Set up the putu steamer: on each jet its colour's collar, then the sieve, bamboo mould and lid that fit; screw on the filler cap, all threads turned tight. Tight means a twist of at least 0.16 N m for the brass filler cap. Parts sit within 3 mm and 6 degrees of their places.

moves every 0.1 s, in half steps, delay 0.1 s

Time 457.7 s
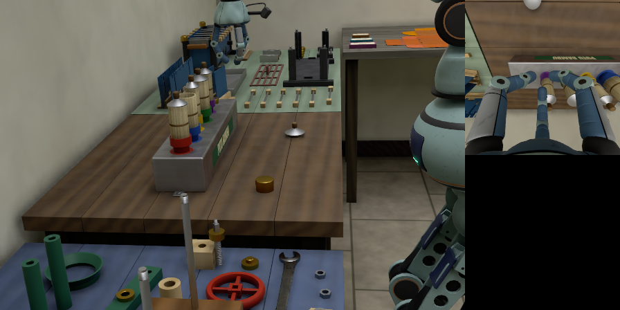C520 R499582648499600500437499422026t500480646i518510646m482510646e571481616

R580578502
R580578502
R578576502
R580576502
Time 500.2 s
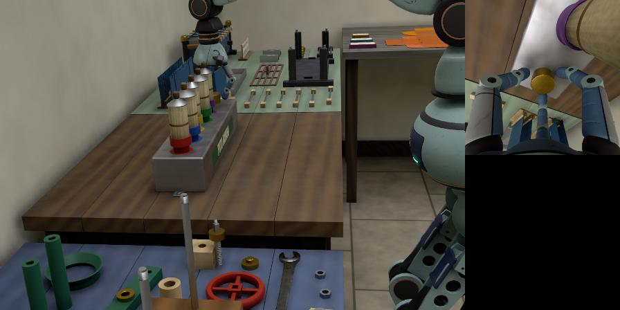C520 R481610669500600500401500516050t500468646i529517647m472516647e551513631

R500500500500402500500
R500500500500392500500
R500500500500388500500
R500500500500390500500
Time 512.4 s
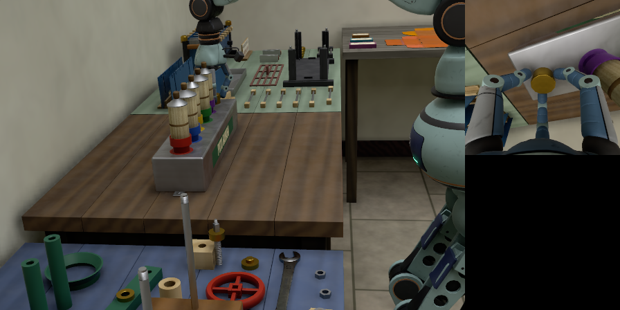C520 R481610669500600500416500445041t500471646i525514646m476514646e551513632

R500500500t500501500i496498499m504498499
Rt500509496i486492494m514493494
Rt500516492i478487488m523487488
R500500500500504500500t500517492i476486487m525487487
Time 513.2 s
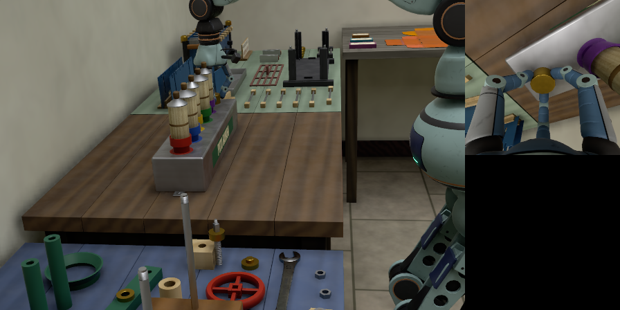C520 R480610669500600500407500464035t500475646i525509646m480516646e551513631

R501500498500504500500i473494487m518482488
hold
R501500498500504500500t500517492i471495486m519480487
R501500498500520500500t500518492i470495486m520479486
R499500497500536500500i469495486m520478486
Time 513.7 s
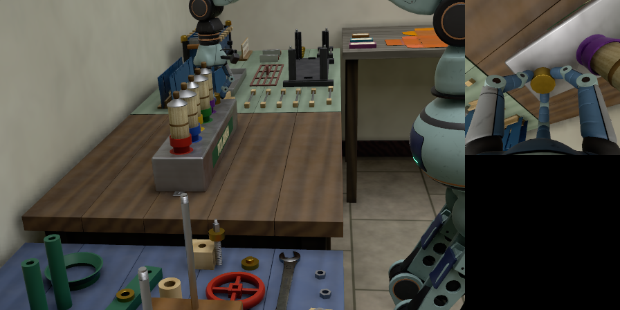C520 R481610669500600500406500467035t500475645i524509646m480516646e551513631

R499498497500528500500i469496486m519477486
R499498497500514500500i468499486m518475486
Ri469501486m518473485
hold
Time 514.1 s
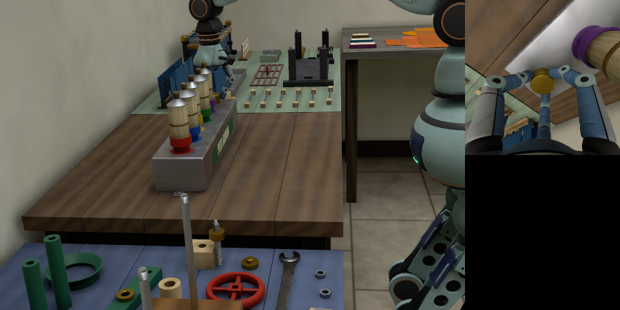C520 R481610669500600500402500482035t500475645i523506645m481518646e551513631

Rt500514494i476499490m517480489
Rt500505499i492499498m505493498
Rt500499500i501501500m499500500
R500500500t500497500i502502500m497501500
Rt500496500i503503500m496502500
hold
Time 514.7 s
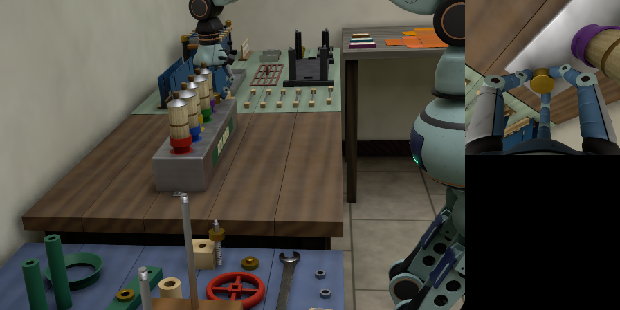C520 R481610669500600500401500484040t500472646i526506646m479520646e551513631

R500500500500500500500t500499500m498501500
Rt500499500i502505500m497498500
R500498500t500498500i501506500m497497500
R501490503i500506501m497496501
R502478505i500504501
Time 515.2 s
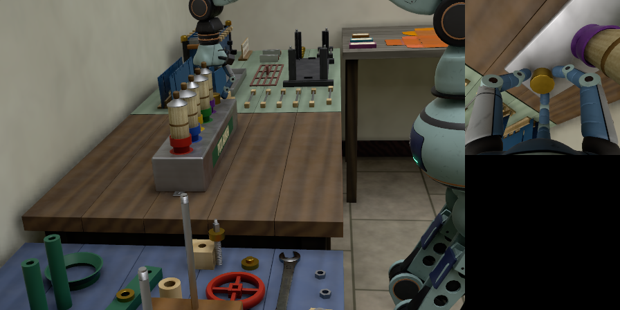C520 R481610669500600500401500484046t500470646i528511646m475519646e551513631

R510460511t500499501m498498501
R522444520i500502500m499499500
R535432531i500501500
R545426537
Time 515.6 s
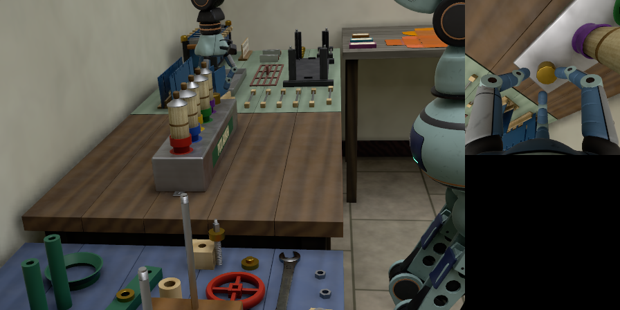C520 R483602671500600501401500484048t500468647i528515647m472516647e554508631

R548424539
R549430537
R542436534
R533450525
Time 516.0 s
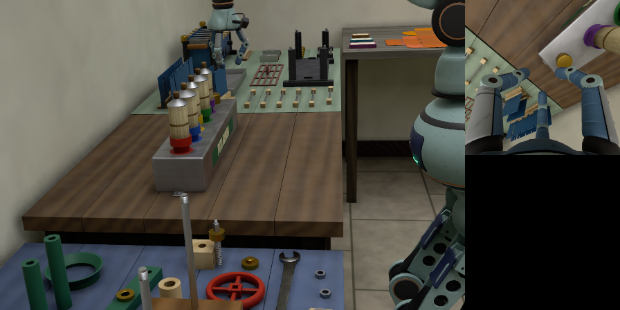C520 R493586679499600501401500484049t500468647i528516647m472516647e562498633

R521468518
R511482509
R505492504
R504498502
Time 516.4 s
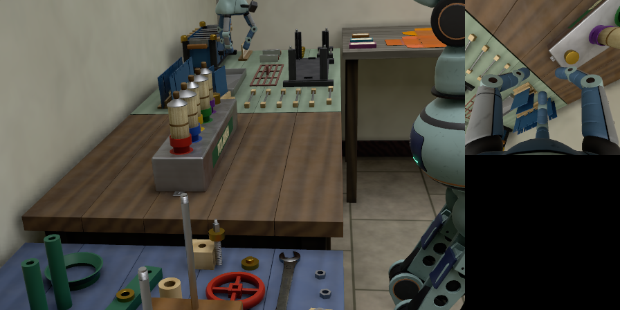C520 R498578683500600500401500484049t500468647i528516647m472516647e566494634

R502500501
hold
hold
hold
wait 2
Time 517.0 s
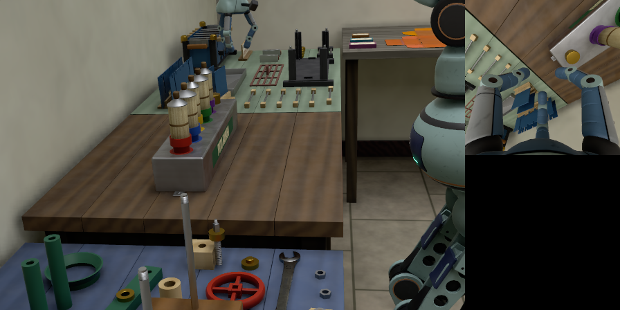C520 R498578684500600500401500484049t500468647i528516647m472516647e566494634

R500502500
hold
hold
hold
hold
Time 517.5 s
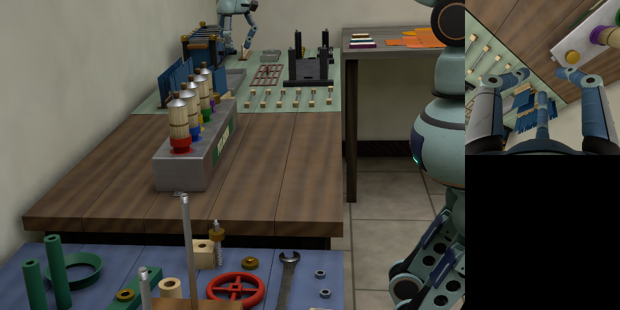C520 R498578684500600500401500484049t500468647i528516647m472516647e566494634

hold
hold
hold
hold
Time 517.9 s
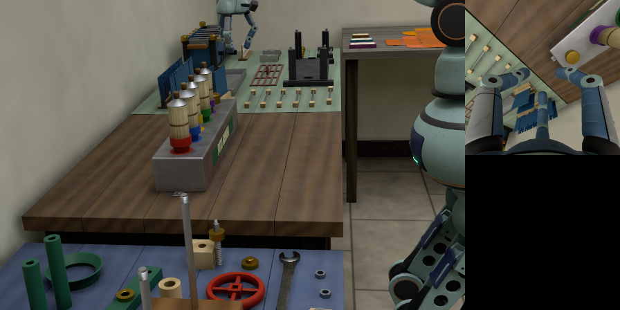C520 R498578684500600500401500484049t500468647i528516647m472516647e566494634

hold
hold
hold
hold
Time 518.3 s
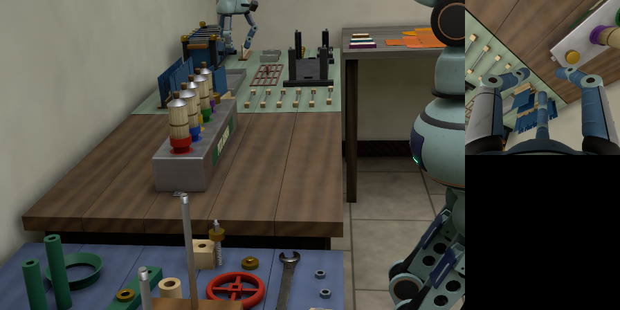C520 R498578684500600500401500484049t500468647i528516647m472516647e566494634

done
